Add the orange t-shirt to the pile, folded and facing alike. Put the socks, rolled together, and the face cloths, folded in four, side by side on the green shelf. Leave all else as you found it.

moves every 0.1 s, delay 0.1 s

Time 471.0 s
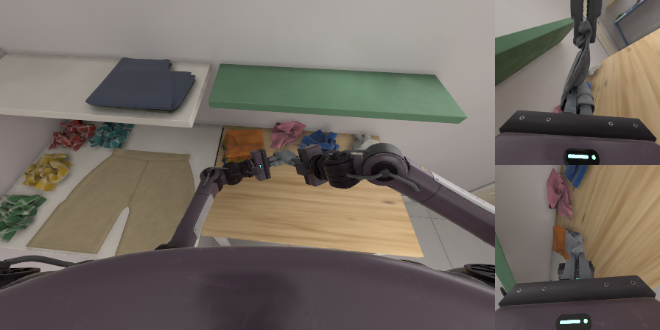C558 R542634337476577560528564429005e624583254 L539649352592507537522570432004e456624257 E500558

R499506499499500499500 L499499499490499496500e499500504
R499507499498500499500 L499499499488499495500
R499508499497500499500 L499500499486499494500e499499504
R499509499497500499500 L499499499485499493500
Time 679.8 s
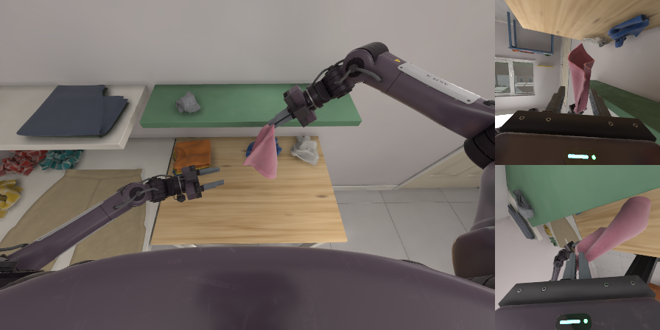C558 R521612357424564491564572473004e608558295 L478651332592517534465500594047e386598246 E500558

hold
hold
hold
hold
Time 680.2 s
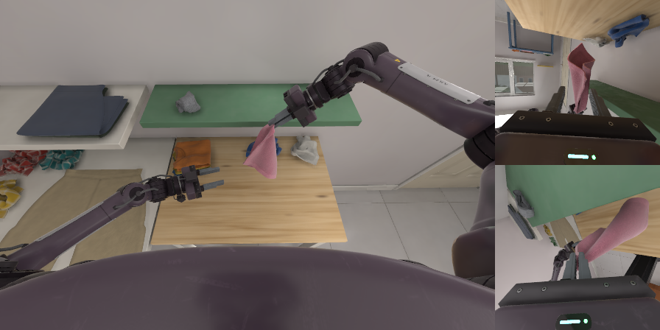C558 R521612357424564491564572473004e608558295 L478651332592517534465500594047e386598246 E500558

hold
hold
hold
hold
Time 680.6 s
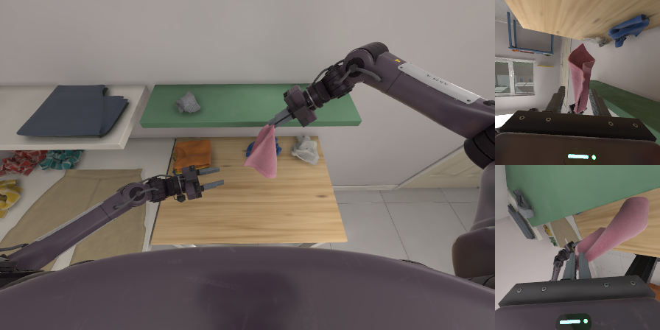C558 R521612357424564491564572473004e608558295 L478651332592517534465500594047e386598246 E500558

hold
hold
hold
hold
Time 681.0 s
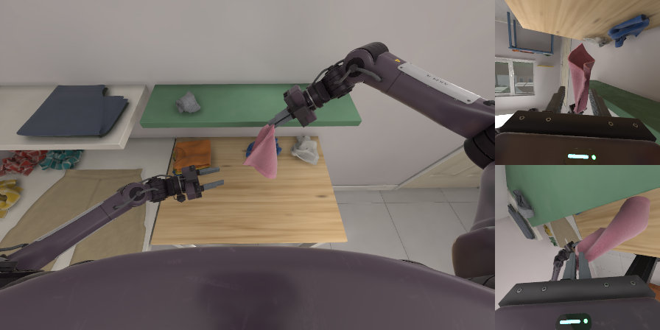C558 R521612357424564491564572473004e608558295 L478651332592517534465500594047e386598246 E500558

hold
hold
hold
hold
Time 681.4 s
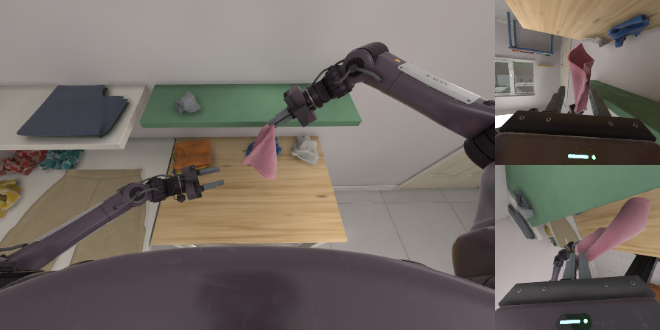C558 R521612357424564491564572473004e608558295 L478651332592517534465500594047e386598246 E500558

L505499506500502501495
L510499513500504502500
L515500517500505502500
L517500519499505503500
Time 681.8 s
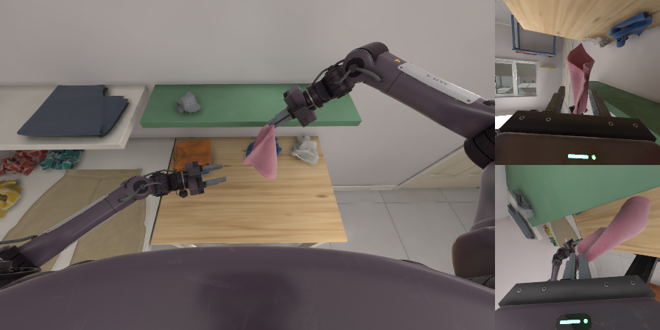C558 R521612358424564491564572473004e608558295 L481651337593519530469500595047e388599251 E500558

L520500519499505504500
L521500517499506504500
L521500512500505503500
L521500509500503502500
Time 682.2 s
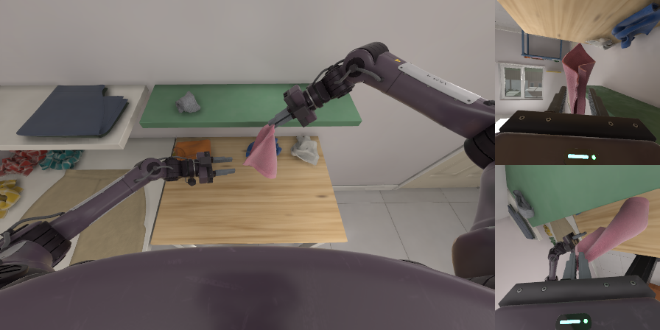C558 R520612357424564491564572473004e608558294 L489651345595523522477500597042e394602262 E500558

L521502506500502501500
L520502504
L518504503
L517505502
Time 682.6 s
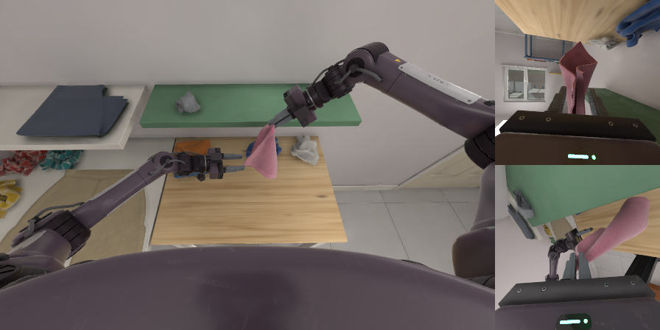C558 R520612357424564491564572473004e608558294 L498652348595524520480500598042e400604269 E500558

L514504500
L511503499
hold
L501499499
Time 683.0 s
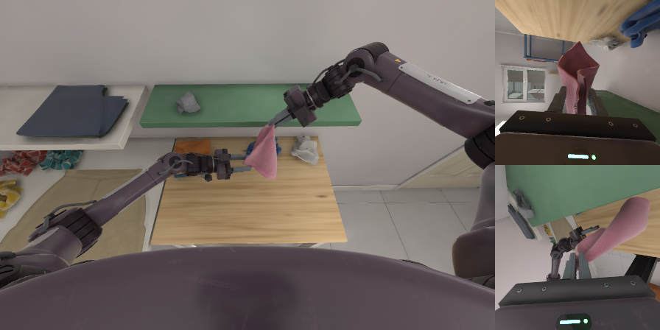C558 R520612357424564491564572473004e608558294 L504654348595524520480500598042e405606271 E500558

hold
L500499499
hold
hold
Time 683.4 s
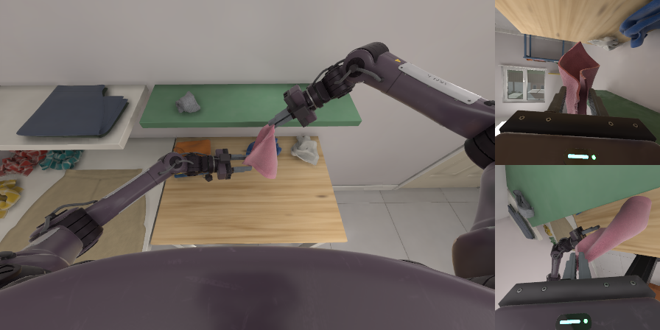C558 R521612357424564491564572473004e608558294 L505654349595524520480500598042e405606271 E500558

hold
hold
hold
hold
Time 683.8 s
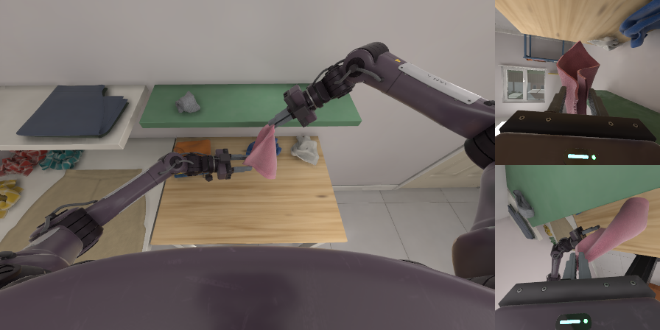C558 R520612357424564491564572473004e608558294 L504654349595524520480500598042e405606271 E500558

hold
hold
hold
hold
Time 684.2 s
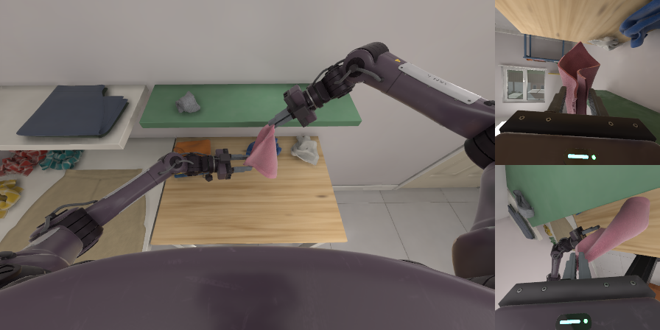C558 R520612357424564491564572473004e608558294 L504654349595524520480500598042e405606271 E500558

hold
L498496499500500500492
L497494499500500500478
hold
L499498499
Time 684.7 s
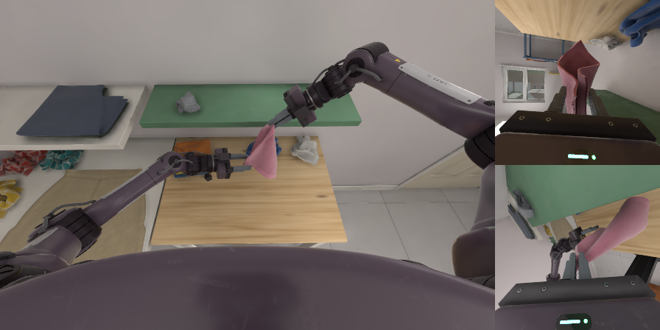C558 R520612357424564491564572473004e608558294 L504653349595525520480500598042e404606271 E500558

hold
hold
hold
L500499498500500500489
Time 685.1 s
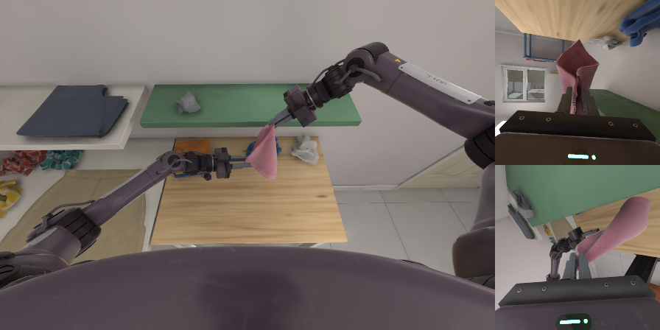C558 R520612357424564491564572473004e608558294 L504653349595525520480500598020e404606271 E500558

hold
hold
L500499499
L500499499500500500495
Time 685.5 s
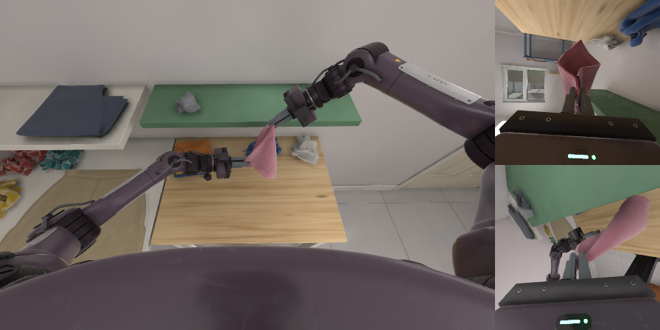C558 R520612357424564491564572473004e608558294 L504653349595525520480500598008e404606271 E500558

hold
hold
hold
hold
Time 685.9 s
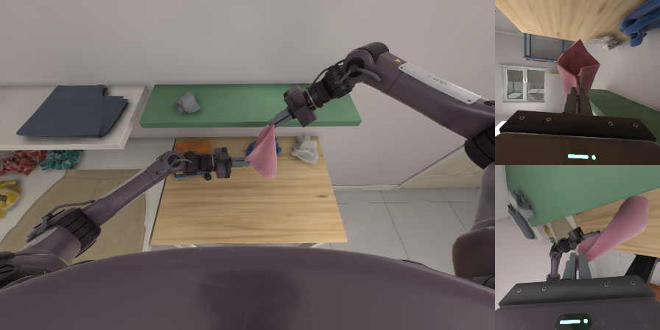C558 R520612357424564491564572473004e608558294 L504653349595525520479500598004e404606271 E500558

hold
hold
L500499498
hold
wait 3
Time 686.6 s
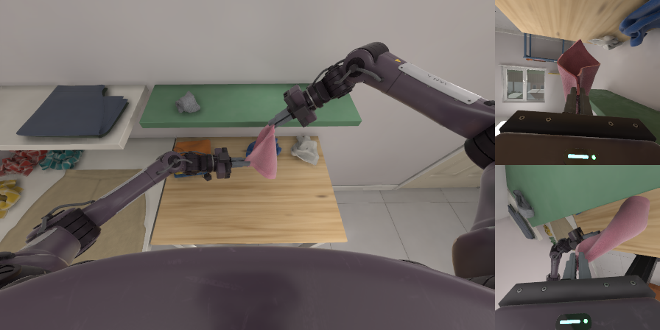C558 R520612357424564491564572473004e608558294 L504653349595525520479500598004e404606271 E500558

hold
L499499498500500500522
hold
hold
L500500499
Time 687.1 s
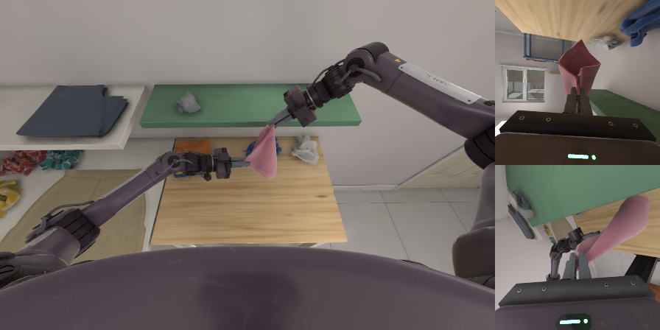C558 R520612357424564491564572473004e608558294 L504653348595525520479500598008e404606271 E500558

hold
L500499499
hold
hold
